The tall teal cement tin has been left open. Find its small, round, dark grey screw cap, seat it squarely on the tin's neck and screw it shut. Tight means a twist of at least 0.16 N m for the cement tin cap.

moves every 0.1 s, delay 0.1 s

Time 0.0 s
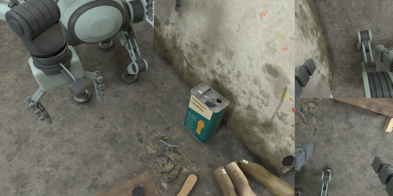C551 R458604332500600500413500450116e385549376 L517617457500600500413500450116e492585533

hold
R500502500 L500502500
R500508500e500508500 L500508500e500508500
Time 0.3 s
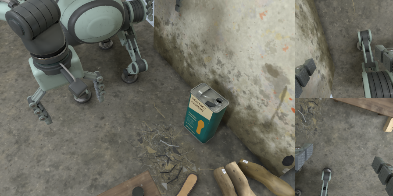C551 R458605332500600500413500450116e385549376 L517617457500600500413500450116e492585533

R500516500e500517500 L500516500e500517500
R500523500e500522500 L500522500e500521500
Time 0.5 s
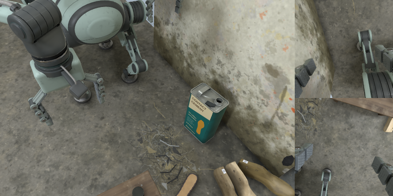C551 R458608332500600500413500450116e385553376 L517621457500600500413500450116e492589533

R500525500e500522501 L500525500e499520502
R500523500e500521501 L500524500e499520501
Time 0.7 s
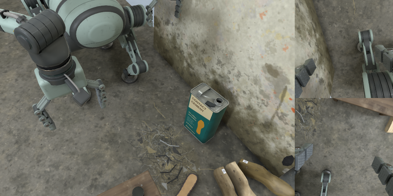C551 R458614332500600500413500450116e385558376 L517627457500600500413500450116e492593533

R500521500e500520500 L500521500e500520501
R500519500e500520500 L500519500e500520500
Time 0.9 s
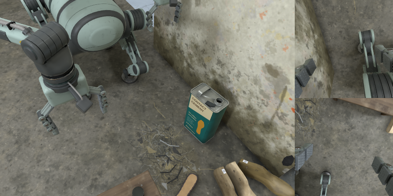C551 R458619332500600500413500450116e385562376 L517631457500600500413500450116e492598533

R500519500e500520500 L500519500e500520500
R500520500e500520500 L500520500e500520500
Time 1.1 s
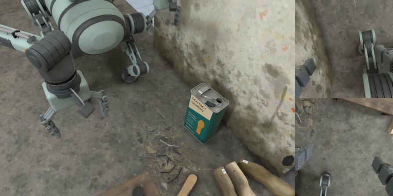C551 R458623332500600500413500450116e385567376 L517636457500600500413500450116e492602533

R500520500e500520500 L500519500e500520500
R500517500e500519499 L500517500e501520499
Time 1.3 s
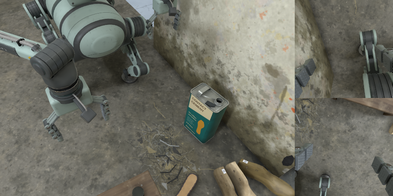C551 R458628332500600500413500450116e385571376 L517640457500600500413500450116e492607533

R500512500e499516498 L500512500e501519498
Re499508499
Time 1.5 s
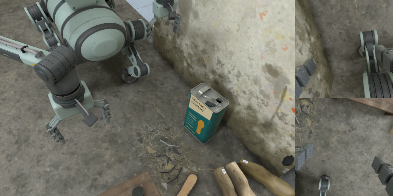C551 R458631332500600500413500450116e385575376 L517643457500600500413500450116e492611533

hold
hold
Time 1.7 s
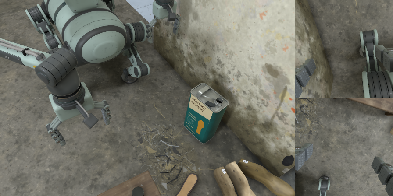C551 R458630332500600500413500450116e385575376 L517643457500600500413500450116e492612533

hold
hold
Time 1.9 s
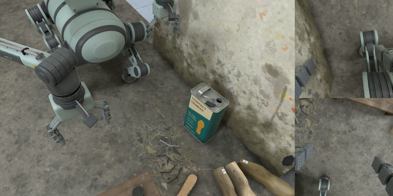C551 R458631332500600500413500450116e385575376 L517643457500600500413500450116e492612533

R505504496496499498494 L492500485494498497492
R511507492492498495484 L484500468488495495483
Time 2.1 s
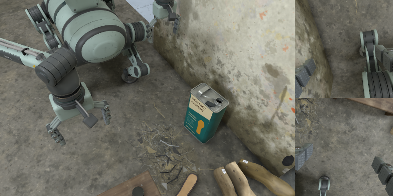C551 R459631331501600497414500449116e385575376 L516643454502600497414500449116e491612532

R515510490489498493500 L484500460487492495500
R518512487487498492473 L490500457488490496475
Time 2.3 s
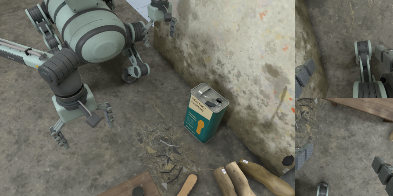C551 R462633329506599490415500448116e384577377 L512643446506599487417498444112e486613530

R519513486486497491500 L496499456489488498500
R519513486486497491469 L501499456490487500483e502506474
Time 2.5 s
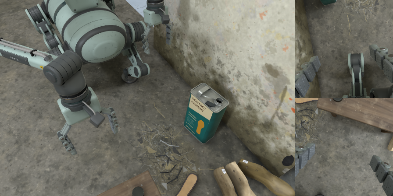C551 R466636326513597480416500446098e383579379 L511643436510598480423495437090e483615524

R519513486486497491500 L506499458492486501500e513504475
R520513486486497490484 L510499462493485502492e517502475
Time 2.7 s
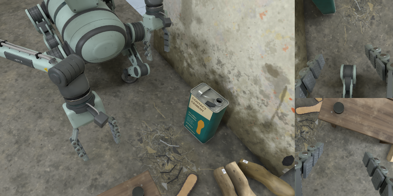C551 R470639323520593470417500444079e383581380 L513643427511596476430491429084e486616518

R519512485485497490500 L511499464494484503500e520500476
R518513485485497490486 L513500467495484503492e517500476
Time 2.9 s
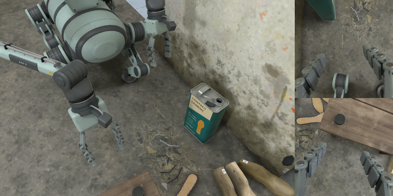C551 R475642319527588461418500443068e382584382 L515643419513596473439486422078e490616512

R518513485486497490500 L514499470495485504500e516499476
R518513485486497489500 L514499472496485504493e511499476
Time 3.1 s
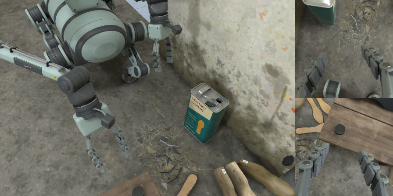C551 R479645316534581453419500441060e383586384 L518643412513595472449482416071e494616507

R518513486486497489500 L515499473497485504500e508498475
R517513486487497490500 L514499475497485504496e511496478
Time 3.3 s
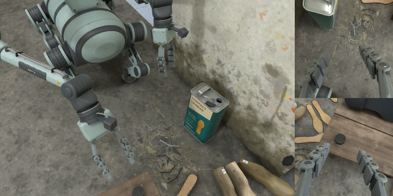C551 R483648313542573446421500439060e384589387 L521643406514595471460479411065e496616501

R514512487488497491500 L513500479497486504500e510496482
R512510489490498492500 L511500483498489504500e508497486
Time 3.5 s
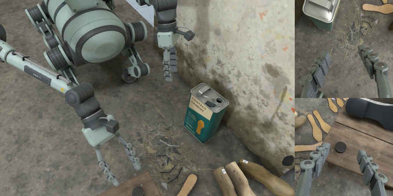C551 R486650310548565441422500437060e386591389 L524643401514595471471476407061e498615496

R508508491492499494500 L507500487498492503500e505498489
R506505494494499495500 L506499491498494501500
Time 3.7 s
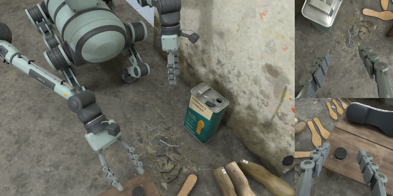C551 R488652308552559438423500436060e388593391 L526643398513595471478474406061e499614493

L503499496499497500500
R500501499 L501500499500499500500
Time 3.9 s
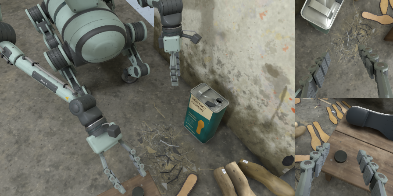C551 R489653307553556437423500436060e389594392 L527642397514595471480473406061e499614492

hold
hold
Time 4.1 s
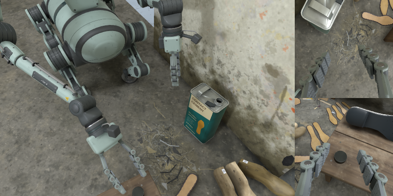C551 R489653307553556436423500436060e389595392 L527643397514595471481474405061e499614492

R502509498500500500493
R504519496500500500490
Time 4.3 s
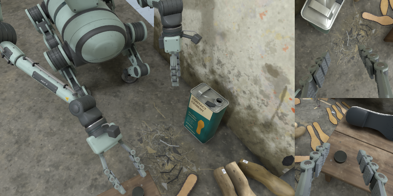C551 R489654307553556436423500436060e390595392 L527642397514595471481473406061e499614492

R505521495
R504518495
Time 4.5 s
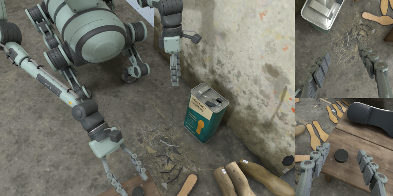C551 R490659305554556436423500436054e395595393 L527643397514595471481473406061e499614492

R503515496
R502511497
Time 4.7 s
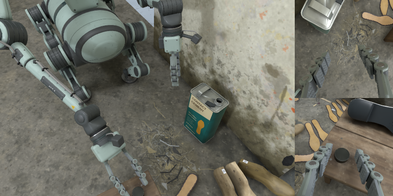C551 R491663305554556437423500436050e399595394 L527643397514595471481474406061e499614492

R502506498
R501503499
